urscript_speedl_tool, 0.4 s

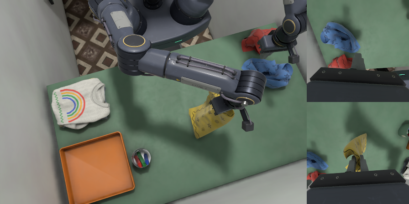R 227 753 172, -3 100 -1, -94 -3 -35, 12. L 431 812 400, -1 100 0, -99 -1 -12, 0. Base. Camera 984, 0 97 25, 100 0 0

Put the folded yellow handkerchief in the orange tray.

speedl(in_tool([-0.036, 0.118, -0.099, -0.08, 0.03, -0.34]), a=5) # right
rq_move(237) # right
speedl(in_tool([0.000, 0.000, 0.000, 0.00, 0.00, 0.00]), a=5) # left
rq_move(245) # left
set_base([0.000, 0.000, 0.000])
